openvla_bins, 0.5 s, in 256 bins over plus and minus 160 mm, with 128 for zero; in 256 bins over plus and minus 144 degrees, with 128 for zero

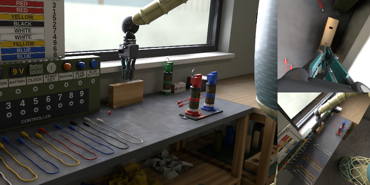R -52 -81 1464, -5 97 25, -73 -20 66, 2. Base. Camera 423, 5 -97 -24

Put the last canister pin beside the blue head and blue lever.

147 99 116 128 128 128 0 128 128 128
